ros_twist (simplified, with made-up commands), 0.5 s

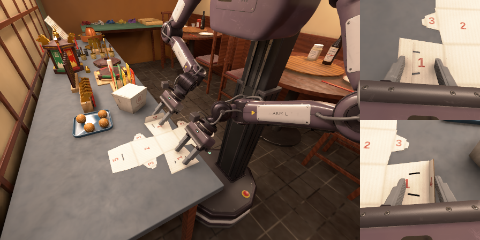R 343 -126 791, 68 -5 -73, 6 -99 13, 55. L 345 100 778, 68 -3 -73, -7 -100 -2, 56. Base. Camera 544 431 1237, -39 -69 -61, -88 48 2

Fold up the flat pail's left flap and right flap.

right_twist: {linear: {x: 0.000, y: 0.041, z: -0.022}, angular: {x: 0.23, y: -0.01, z: -0.01}}
right_gripper: {position: 0.054}
left_twist: {linear: {x: 0.000, y: -0.001, z: 0.000}, angular: {x: 0.00, y: 0.00, z: 0.00}}
left_gripper: {position: 0.055}
cmd_vel: {linear: {x: 0.000, y: 0.000}, angular: {z: 0.000}}
